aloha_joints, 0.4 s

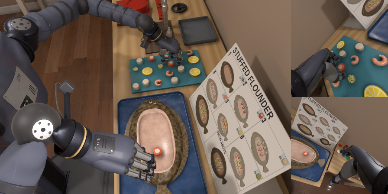R joints 105 66 -70 123 -97 95 -124, 458 -259 310, 0 0 -100, 100 0 0, 96, tips 15 -12 123, 21 106 124, 4 106 125, -13 107 122, -28 104 102. L joints 64 64 -73 96 64 -50 25, 592 333 31, 0 -1 -100, -98 21 0, 24, tips 15 -20 124, 15 -75 125, 7 -43 74, -10 -40 66, -21 -39 60. Torso joints 644. Base. Camera 565 -485 824, -9 62 -78, 99 0 -11
[1.120, 1.117, -1.277, 1.676, 1.117, -0.867, 0.429, 0.25, 0.015, -0.020, 0.124, 0.015, -0.075, 0.125, 0.007, -0.043, 0.074, -0.010, -0.040, 0.066, -0.021, -0.039, 0.060, 1.836, 1.146, -1.217, 2.150, -1.697, 1.658, -2.171, 1.00, 0.015, -0.012, 0.123, 0.021, 0.106, 0.124, 0.004, 0.106, 0.125, -0.013, 0.107, 0.122, -0.028, 0.104, 0.102, 0.644, 0.000, 0.000, 0.000]

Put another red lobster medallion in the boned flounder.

[1.120, 1.118, -1.277, 1.677, 1.116, -0.867, 0.430, 0.17, 0.015, -0.025, 0.124, 0.015, -0.070, 0.125, 0.007, -0.044, 0.074, -0.010, -0.040, 0.066, -0.021, -0.039, 0.060, 1.836, 1.146, -1.216, 2.150, -1.697, 1.659, -2.171, 1.00, 0.015, -0.012, 0.123, 0.021, 0.106, 0.124, 0.004, 0.106, 0.125, -0.013, 0.107, 0.122, -0.028, 0.104, 0.102, 0.644, 0.000, 0.000, 0.000]
